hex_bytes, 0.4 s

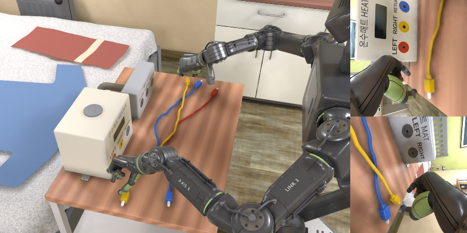R 58 912 1291, 3 83 55, -100 0 6, 21, tips 15 22 124, 15 73 125, 6 43 74, -10 40 66, -21 39 60. L -172 919 721, -51 81 -29, 51 2 -86, 23, tips 14 -21 124, 16 -73 125, 6 -43 74, -10 -40 66, -22 -40 59. Base. Camera 1809, 0 66 75, 100 0 0

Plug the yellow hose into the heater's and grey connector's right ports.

7FD7FF803800800800C878008008008008008008008008008008008008008008007E87EE77261982C52CC4C8008008007F780F800800800800800800800800800800800800800
